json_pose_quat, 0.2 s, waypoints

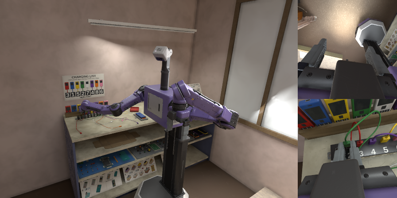R 514 -709 68, 0 -79 -61, -100 1 -1, 15. L 308 463 349, 0 0 -100, 0 -100 0, 94. Base. Camera 827 1034 753, -50 -81 -30, -85 52 4
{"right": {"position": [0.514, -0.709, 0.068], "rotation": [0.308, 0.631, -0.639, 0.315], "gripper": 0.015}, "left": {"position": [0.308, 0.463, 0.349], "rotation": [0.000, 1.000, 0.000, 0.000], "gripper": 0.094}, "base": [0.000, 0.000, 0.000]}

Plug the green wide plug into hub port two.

{"right": {"position": [0.515, -0.709, 0.068], "rotation": [0.310, 0.630, -0.637, 0.317], "gripper": 0.000}}
